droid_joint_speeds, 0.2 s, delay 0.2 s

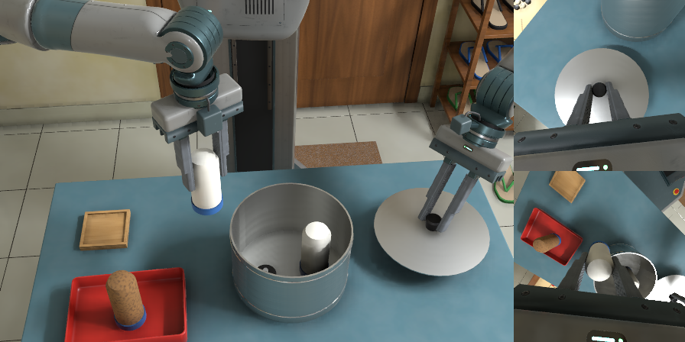R joints 101 15 -89 91 -79 94 -143, 598 0 236, -1 0 -100, -64 77 0, 49. L joints -49 99 30 123 85 -41 -1, 519 404 73, 38 -32 -87, -64 -77 0, 29. Torso joints 666. Base. Camera 1305 170 965, -70 -8 -71, -10 99 -2

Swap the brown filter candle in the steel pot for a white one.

[-0.04, -0.36, 0.01, -0.46, -0.05, 0.00, -0.31, 0.70, 0.00, 0.00, 0.00, 0.01, -0.01, 0.00, 0.02, 1.00, 0.000, 0.000, 0.000, 0.00]
